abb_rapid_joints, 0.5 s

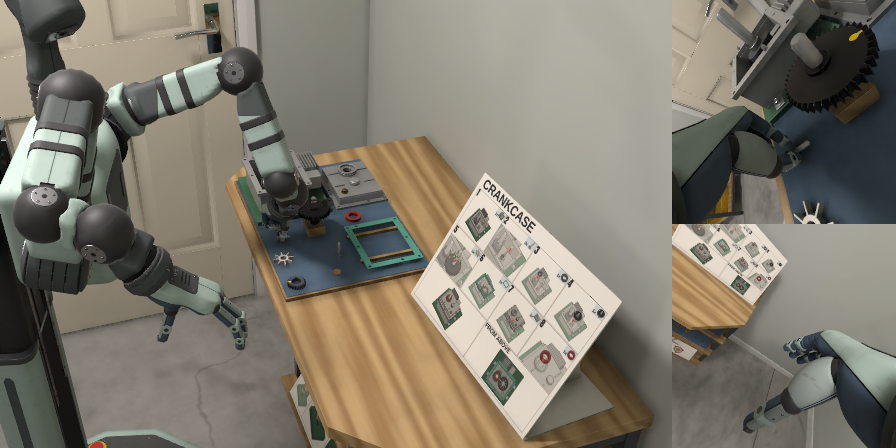R joints 165 0 -88 104 -77 -36 -17, 316 -465 405, 0 0 -100, 100 0 0, 81, tips 13 -10 103, 18 89 104, 3 90 105, -11 90 102. L joints 117 1 24 103 59 -29 105, 410 249 31, 0 0 -100, 40 -92 0, 0, tips 12 -32 104, 14 -47 105, 6 -37 59, -9 -35 52. Torso joints 734. Base. Camera 442 -1319 1190, 5 81 -58, 100 -6 0
T_ROB_R: MoveAbsJ [165.4,0.1,-87.5,104.0,-76.8,-36.4,-17.4], vmax, fine, tool0;
T_ROB_R: g_MoveTo 80.6;
T_ROB_R: Set_thumb [12.5,-10.3,103.3];
T_ROB_R: Set_index [17.8,89.0,104.3];
T_ROB_R: Set_middle [3.3,89.6,105.3];
T_ROB_R: Set_ring [-10.6,89.9,102.2];
T_ROB_L: MoveAbsJ [116.7,0.5,23.9,103.3,59.3,-28.5,104.6], vmax, fine, tool0;
T_ROB_L: g_MoveTo 0.0;
T_ROB_L: Set_thumb [12.4,-31.8,104.4];
T_ROB_L: Set_index [13.8,-46.8,105.1];
T_ROB_L: Set_middle [5.6,-36.6,58.5];
T_ROB_L: Set_ring [-8.6,-34.6,52.1];
Set_torso [733.7];
Set_base [0.0,0.0,0.0];

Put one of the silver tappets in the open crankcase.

T_ROB_R: MoveAbsJ [165.4,0.1,-87.6,104.0,-76.9,-36.5,-17.5], vmax, fine, tool0;
T_ROB_L: MoveAbsJ [120.8,1.3,24.7,106.2,60.1,-29.6,104.0], vmax, fine, tool0;
T_ROB_L: Set_thumb [12.6,-35.7,103.2];
T_ROB_L: Set_index [14.4,-43.1,103.9];
T_ROB_L: Set_middle [5.6,-36.6,58.4];
T_ROB_L: Set_ring [-8.6,-34.7,52.1];
Set_base [0.2,0.0,0.0];
